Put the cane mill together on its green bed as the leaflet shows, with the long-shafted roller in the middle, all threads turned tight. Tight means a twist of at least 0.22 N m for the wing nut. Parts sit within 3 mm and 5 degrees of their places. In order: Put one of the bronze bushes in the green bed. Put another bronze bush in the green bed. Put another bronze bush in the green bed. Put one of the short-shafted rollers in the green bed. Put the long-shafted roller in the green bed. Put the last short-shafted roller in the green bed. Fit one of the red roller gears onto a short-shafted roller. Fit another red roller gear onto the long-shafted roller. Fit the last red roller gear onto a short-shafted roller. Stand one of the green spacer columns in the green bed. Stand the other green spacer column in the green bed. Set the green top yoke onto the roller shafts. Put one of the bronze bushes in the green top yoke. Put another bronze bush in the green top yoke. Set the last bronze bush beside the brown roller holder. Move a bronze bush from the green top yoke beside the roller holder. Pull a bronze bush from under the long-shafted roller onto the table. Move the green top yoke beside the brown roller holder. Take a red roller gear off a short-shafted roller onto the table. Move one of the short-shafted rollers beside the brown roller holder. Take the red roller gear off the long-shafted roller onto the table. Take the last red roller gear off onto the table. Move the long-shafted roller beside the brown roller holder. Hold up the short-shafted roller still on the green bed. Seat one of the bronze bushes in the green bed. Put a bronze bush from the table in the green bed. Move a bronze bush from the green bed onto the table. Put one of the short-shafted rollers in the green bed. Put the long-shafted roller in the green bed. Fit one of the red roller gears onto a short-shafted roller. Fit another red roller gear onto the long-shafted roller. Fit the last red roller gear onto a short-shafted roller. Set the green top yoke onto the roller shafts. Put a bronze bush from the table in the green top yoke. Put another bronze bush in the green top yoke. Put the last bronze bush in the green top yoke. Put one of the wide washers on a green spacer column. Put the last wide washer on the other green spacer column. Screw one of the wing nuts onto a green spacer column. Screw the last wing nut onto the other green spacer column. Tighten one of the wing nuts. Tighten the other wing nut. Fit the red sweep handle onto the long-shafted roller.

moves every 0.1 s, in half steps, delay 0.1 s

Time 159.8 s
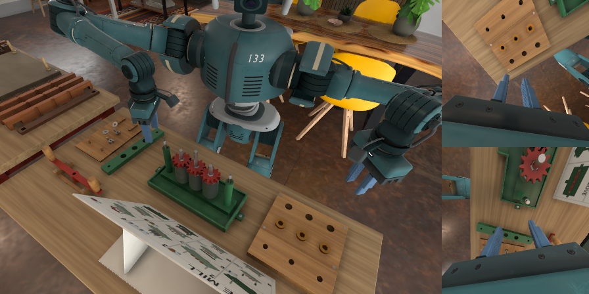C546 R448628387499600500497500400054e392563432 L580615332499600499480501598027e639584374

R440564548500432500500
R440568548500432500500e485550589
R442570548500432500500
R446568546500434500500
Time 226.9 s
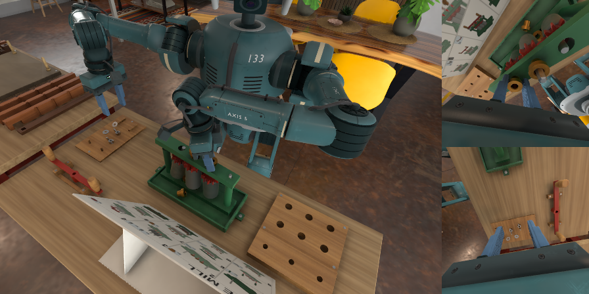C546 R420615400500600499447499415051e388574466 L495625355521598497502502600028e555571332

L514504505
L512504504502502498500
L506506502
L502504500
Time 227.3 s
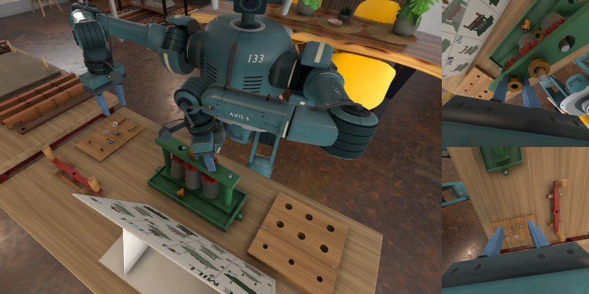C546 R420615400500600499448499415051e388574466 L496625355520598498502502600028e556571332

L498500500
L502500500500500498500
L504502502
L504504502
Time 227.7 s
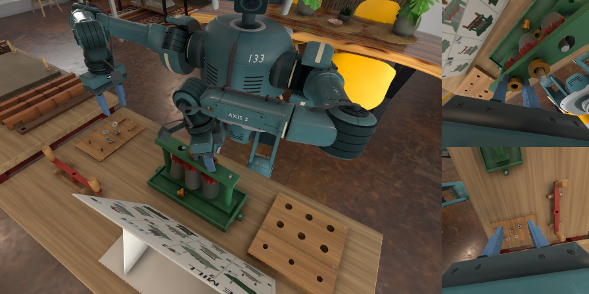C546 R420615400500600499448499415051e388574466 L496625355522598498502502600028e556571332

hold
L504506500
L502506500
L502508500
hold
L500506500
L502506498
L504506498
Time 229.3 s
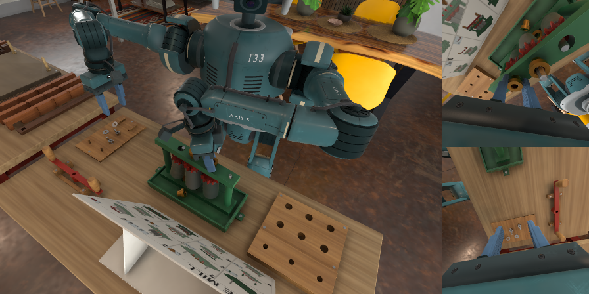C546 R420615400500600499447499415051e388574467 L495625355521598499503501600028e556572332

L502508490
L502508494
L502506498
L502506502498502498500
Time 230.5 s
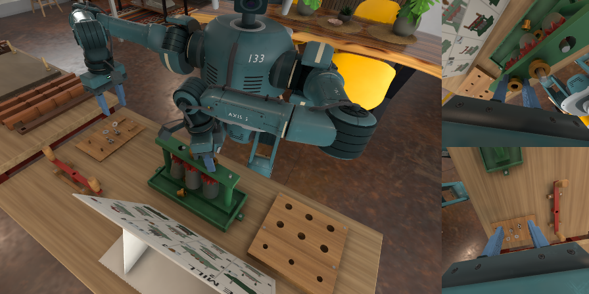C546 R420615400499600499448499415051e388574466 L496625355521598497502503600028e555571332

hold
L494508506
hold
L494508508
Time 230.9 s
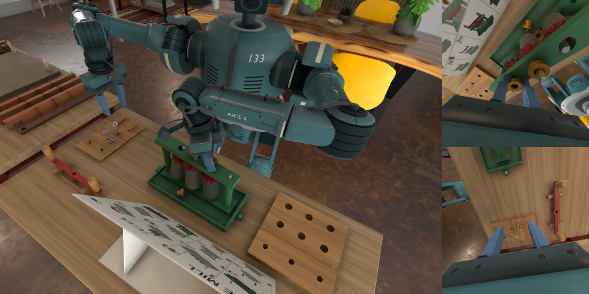C546 R420615400499600499448499415051e388574466 L495625355522597496502503600028e555571332

L496506508
L496506506
L500506504502500500500
L500508502500500500500
L502508502
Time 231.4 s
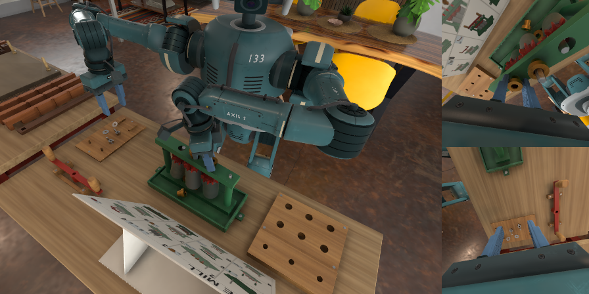C546 R420615400499600499447499415051e388574466 L495625355522597496502504600028e554571332

L502508500500500500500
L500506502500502498500
L500504504
L502502502500500500500
L502502502498496500500
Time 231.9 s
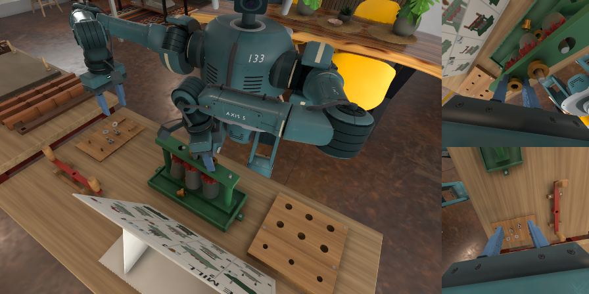C546 R420615400499600499448499415051e388574466 L495625355523597496503504600028e554571332

L500504502498494500500
L500506502500500500500
L502506502502506500500
L500506500502506500500
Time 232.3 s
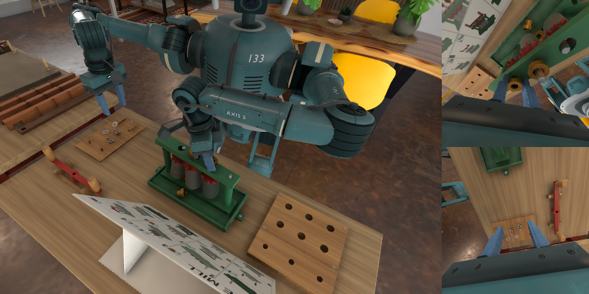C546 R420615400499600499448499415051e388574466 L495625355522597495501505600028e554571332

hold
L500506502500494500500
L500506502498492500500
L498506500500498500500
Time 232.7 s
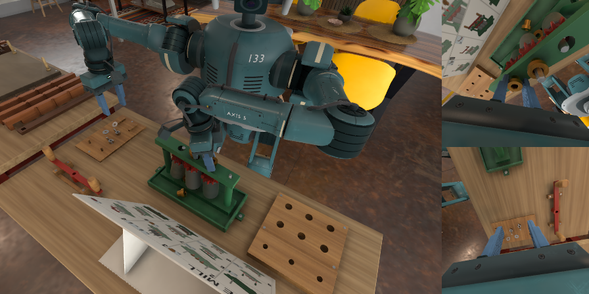C546 R420615400499600499448499415051e388574466 L495625355522597496502504600028e555571332

L498508500500504498500
L498508502502506500500
hold
L496506504500500500500
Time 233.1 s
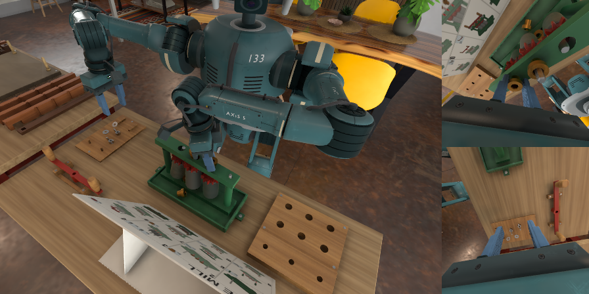C546 R420615400499600499448499415051e388574466 L495625355522597496503504600028e554571332

L498506504498494500500
hold
L498506504
L498508506502504500500
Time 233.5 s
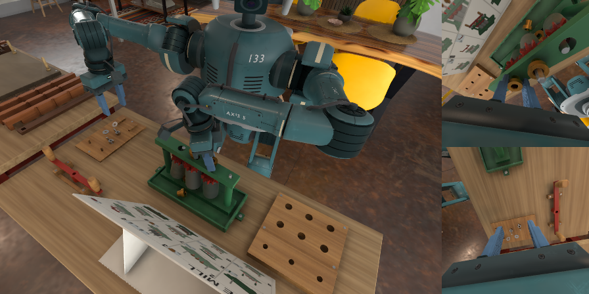C546 R420615400499600499448499415051e388574466 L495625355522597495500505600028e554571332

L498506504502506500500
L500506504
L500506504500496500500
L500506504500494500500
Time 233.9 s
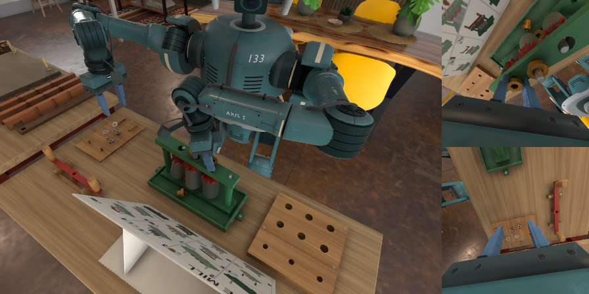C546 R420615400499600499448499415051e388574466 L495625355522597495503505600028e554571332

L502506502
L500506500502502500500
L500506500502504500500
L500506502502506500500
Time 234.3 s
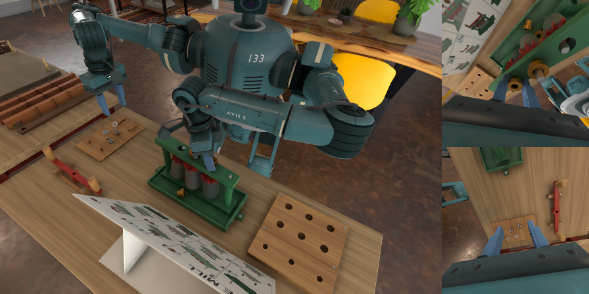C546 R420615400500600499448499415051e388574466 L495625355522597495501504600028e554571332

L500506500500502500500
L498506500500496498500
L498506500498492500500
L498508502498496500500
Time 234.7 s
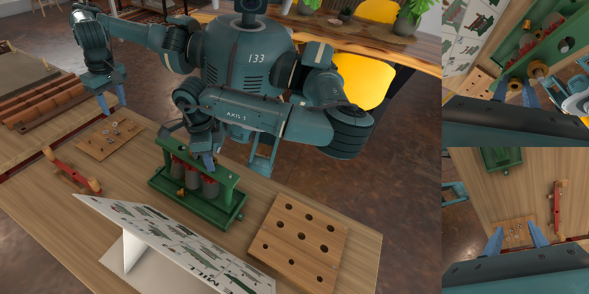C546 R420615400499600499448499415051e388574466 L495625355523597496502504600028e554571332

L496508502500502500500
L496508502502506500500
L496506504
L496506504500498502500
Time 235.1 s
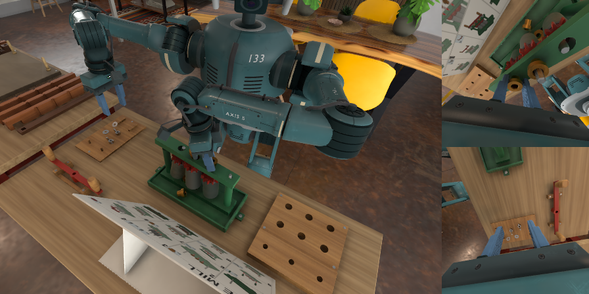C546 R420615400499600499448499415051e388574466 L495625355523597496502504600028e554571332

L498506506498494502500
L498506508
L498506506502502500500
L500506506504506500500
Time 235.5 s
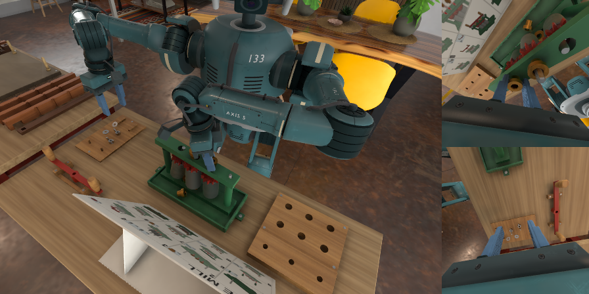C546 R420615400499600499448499415051e388574466 L495625355522597495500505600028e554571332

L500506506502506500500
L500506506502504500500
hold
hold
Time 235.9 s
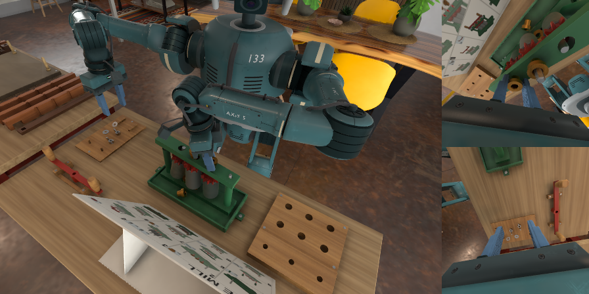C546 R420615400499600499448499415051e388574466 L495625355522597495503505600028e554571332

L498496504502496510500
L494492506505496520500
L492486508505498526500
L488482508505500528500
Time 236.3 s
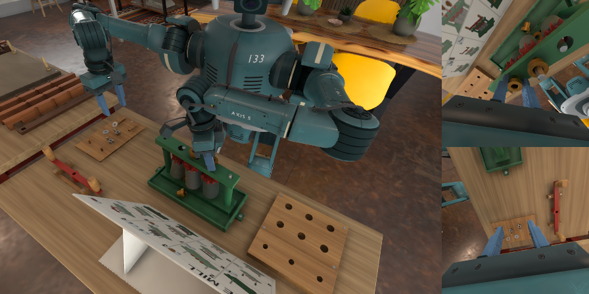C546 R420615400499600499448499415051e388574466 L495625355516599496501504600028e558572331

L492486502503500520500
L498492498502500512500
hold
hold
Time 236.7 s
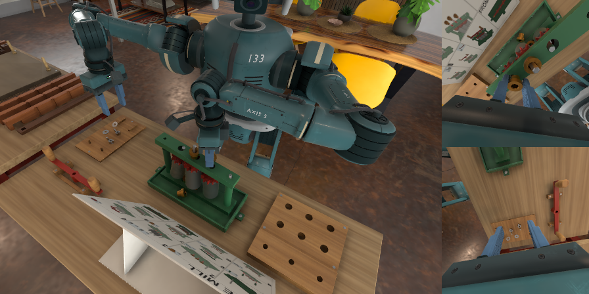C546 R420615400499600499448499415051e388574466 L494622356501600499501501600028e564573330

hold
hold
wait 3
L500490500
L500478500
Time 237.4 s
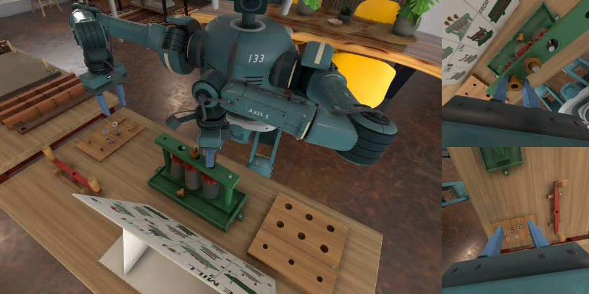C546 R420615400499600499448499415051e388574466 L494622356501600499501501600028e564573330

L500468500
L500466500
L504468500
L512474498
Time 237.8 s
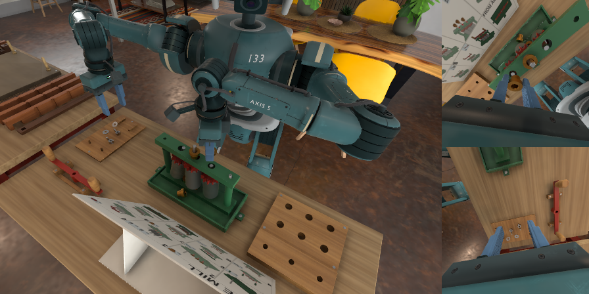C546 R420615400500600499448499415051e388574466 L494614356501600499501501600028e564570331

L526478493
L542482488
L561488484
L577492479e584502505
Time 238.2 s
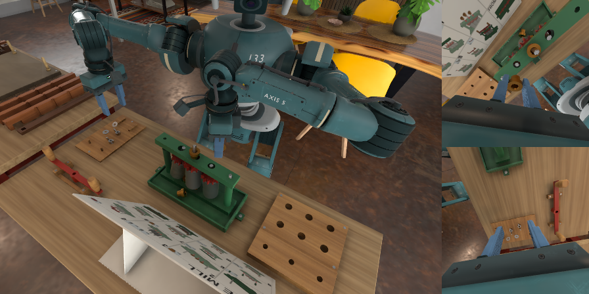C546 R420615400500600499448499415051e388574466 L501611354500600499501501600028e570569331

L591494475e601506512
L601496472e609514520
L603500472e611522528
L603502472e609520538
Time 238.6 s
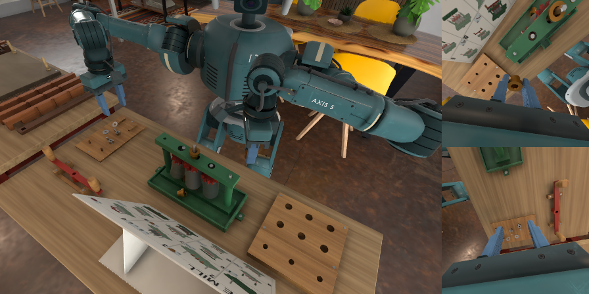C546 R420615400500600499448499415051e388574466 L521610349500600499501501600028e591571334

L605502470
L605502470
L605504472
L603504472498500500500
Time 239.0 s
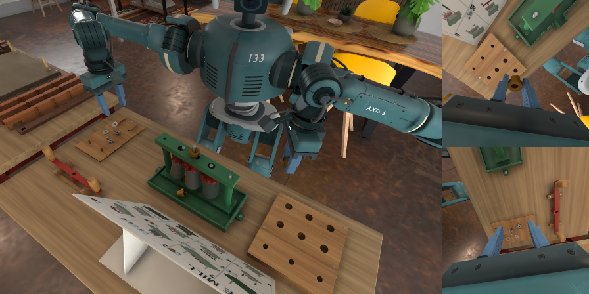C546 R420615400500600499448499415051e388574467 L544610342500600500501500600028e614576344

L603506472
L601508472
L597508472
L589510475
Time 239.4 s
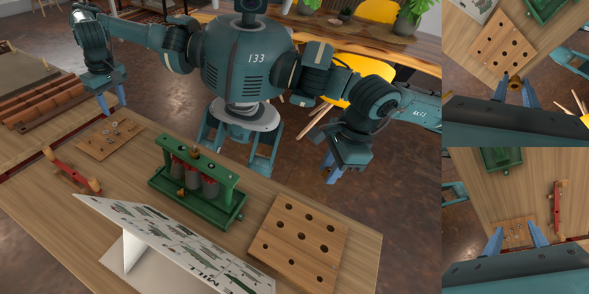C546 R420615400500600499448499415051e388574467 L566612336499600499501501600028e631581361

L567510482
L544510486
L522510493
L510508496
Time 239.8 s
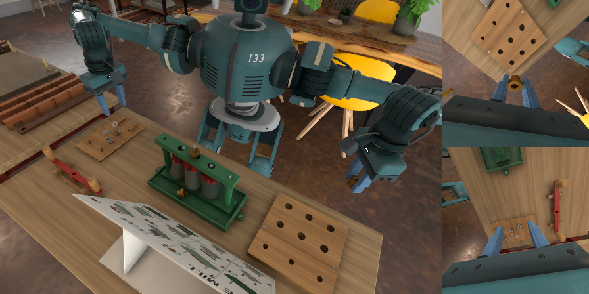C546 R420615400500600499447499415051e388574467 L579614333500600499501501600028e639584372

hold
L500500500
hold
hold
L500500500
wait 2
R504504490500498492529
